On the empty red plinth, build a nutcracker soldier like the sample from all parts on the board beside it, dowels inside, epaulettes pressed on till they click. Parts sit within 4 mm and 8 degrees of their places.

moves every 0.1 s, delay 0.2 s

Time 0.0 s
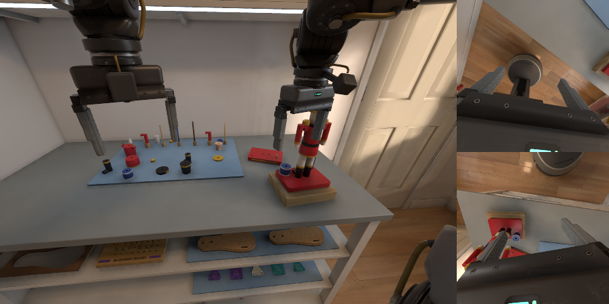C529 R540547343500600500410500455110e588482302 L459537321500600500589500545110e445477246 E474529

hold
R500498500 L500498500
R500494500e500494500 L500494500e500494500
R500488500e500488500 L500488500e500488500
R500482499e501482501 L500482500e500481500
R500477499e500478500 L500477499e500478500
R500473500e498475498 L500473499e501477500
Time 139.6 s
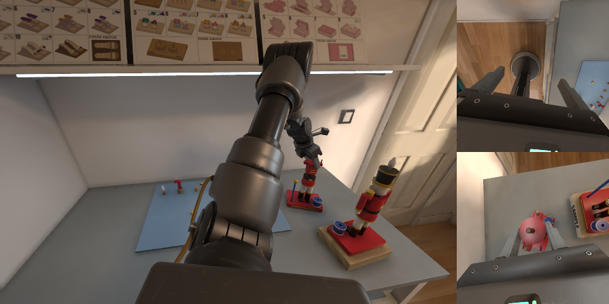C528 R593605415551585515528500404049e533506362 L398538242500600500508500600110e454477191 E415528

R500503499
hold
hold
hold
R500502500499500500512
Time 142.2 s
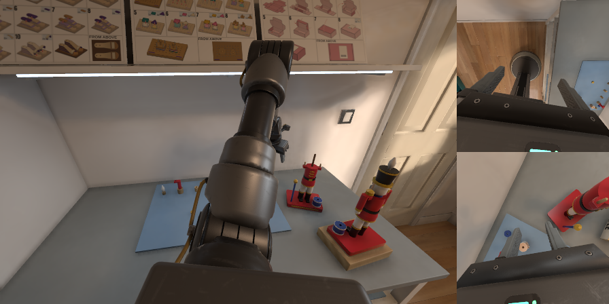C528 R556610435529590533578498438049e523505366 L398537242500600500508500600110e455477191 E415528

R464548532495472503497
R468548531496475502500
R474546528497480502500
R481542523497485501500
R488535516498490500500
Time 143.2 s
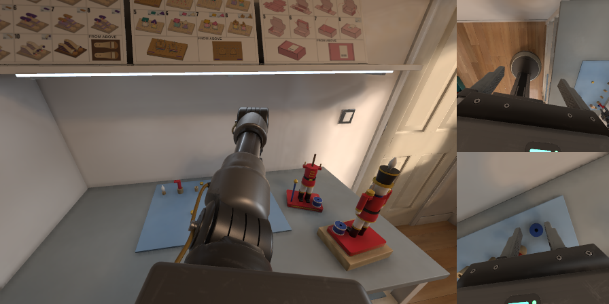C528 R530650458500595531600500499046e518546384 L398538242500600500508500600110e455477190 E415528

hold
hold
hold
R500499500
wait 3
R502502498
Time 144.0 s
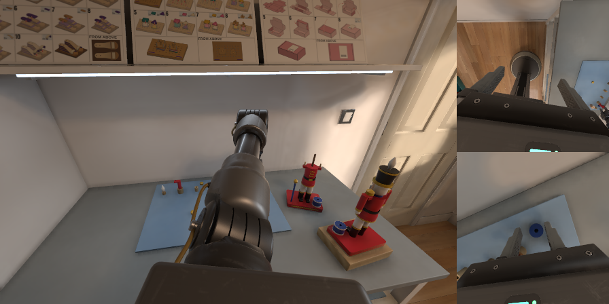C528 R530652458500595531600500500046e518547385 L398538242500600500508500600110e454477191 E415528

R504504496
R504508496
R501510498
R500511500
R500508501500500500460
R500505500500500500460
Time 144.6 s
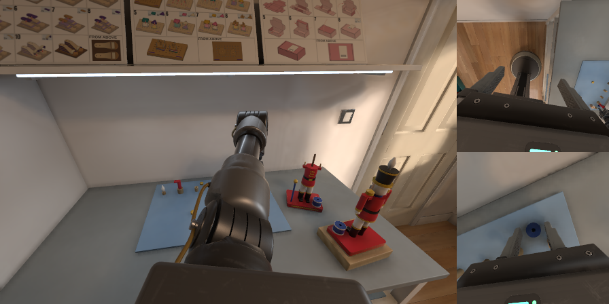C528 R531655457500595531600500500046e518549385 L398537242500600500508500600110e454477191 E415528

R500501499500500500460
R500500499500500500460
R500500500501500500469
hold
R500498500
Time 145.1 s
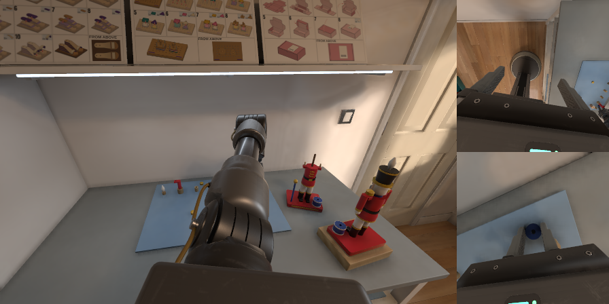C528 R531657457500595531600500500031e518552385 L398538242500600500508500600110e454477191 E415528

R501488500
R502476499500501500500
R507464493500505500500
R514458486500509500500
R524454478500514500500
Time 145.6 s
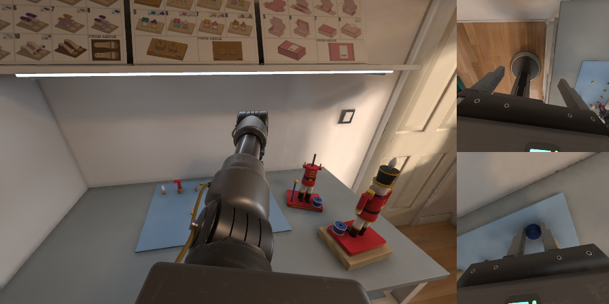C528 R531653457500595532600500499030e519547384 L398538242500600500508500600110e455477190 E415528

R533454472499517500500
R540453469499521501500
R543454470499524501500
R544454471500525500500
R544453472500525500500e508464476
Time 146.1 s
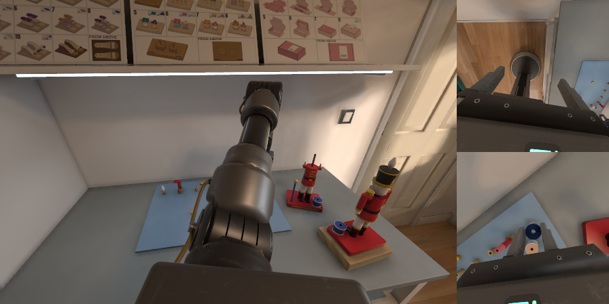C528 R544631446508595531597500474030e525524376 L398538242500600500508500600110e455477191 E415528

R543451471499525500500
R541452470499524500500
R541453469499523500500
R541455468499520500500
R540457468499517500500
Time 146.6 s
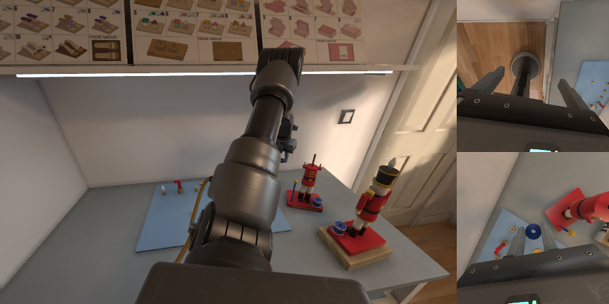C528 R566607432519595525577501436030e530506363 L398538242500600500508500600110e454477191 E415528

R536461470500514500500
R531470474500511499500
R526479478499507499500
R516494487499504500500
R508505494
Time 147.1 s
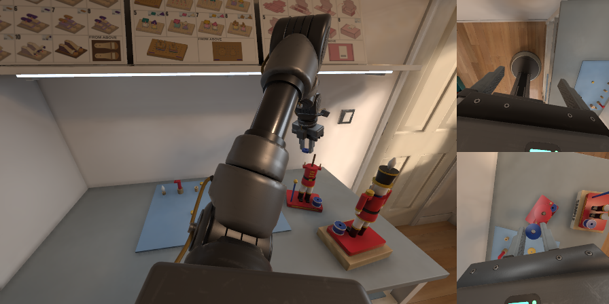C528 R585586417526595518556501417030e534495351 L398538242500600500508500600110e454477191 E415528

R502509499
R500506500
hold
R500500499
hold
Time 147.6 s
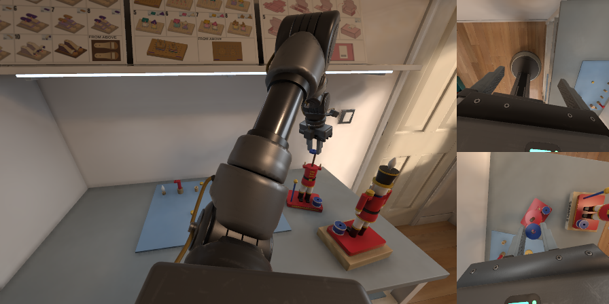C528 R589587413526595516553500415030e536495349 L398538242500600500508500600110e454477191 E415528

hold
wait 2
R500500500
hold
hold
R505501503
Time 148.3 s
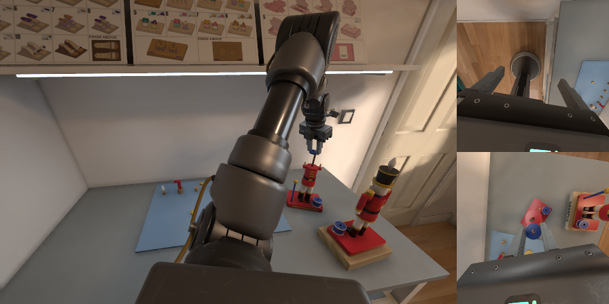C528 R589587413526595516553500415030e536495349 L398538242500600500508500600110e454477191 E415528

R510502507
R511502508
R509502507
R505504504501500499500
R502507501
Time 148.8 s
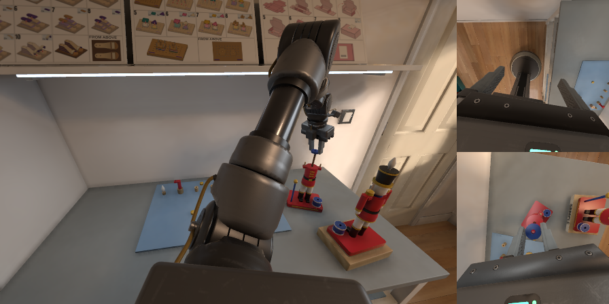C528 R592588416526595516553500415030e538498351 L398538242500600500508500600110e454477191 E415528

R500508499
R500508499
R500505500
hold
hold
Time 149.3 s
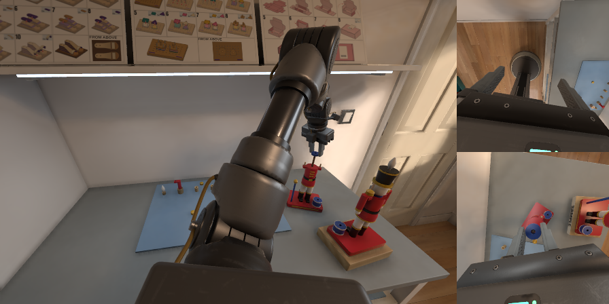C528 R594591416527595517553500415030e540500352 L398538242500600500508500600110e455477191 E415528

hold
R499511499
R500523499
R500529499499500501500
R501526499
R500522499
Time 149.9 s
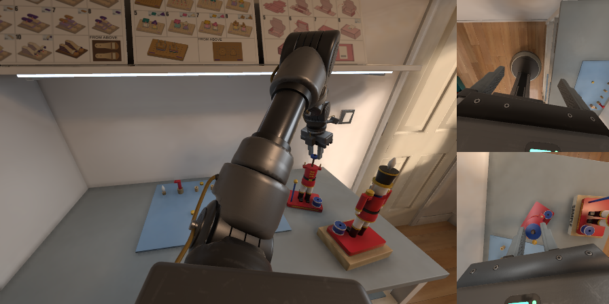C528 R593596416527595517553500415030e541502354 L398538242500600500508500600110e455477191 E415528

R500516498
R499509498
hold
hold
hold
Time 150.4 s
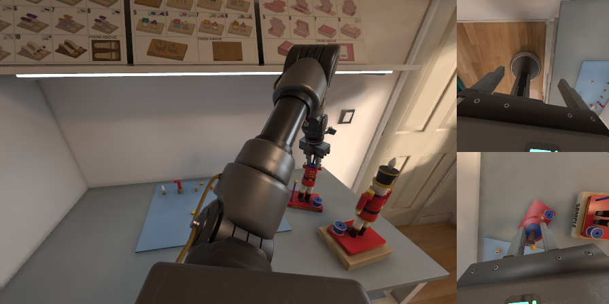C528 R594606416526595516553500415030e544506356 L398538242500600500508500600110e454477191 E415528

R500501500500500500511
R500501500
hold
hold
R500499500
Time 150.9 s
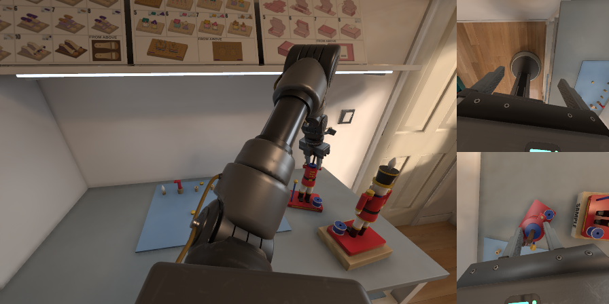C528 R593606416526595517553500415041e544506356 L398538242500600500508500600110e454477191 E415528

R500490500
R500479500
R500469499
R499464499
R493464498500501500500
R485470498500503501497
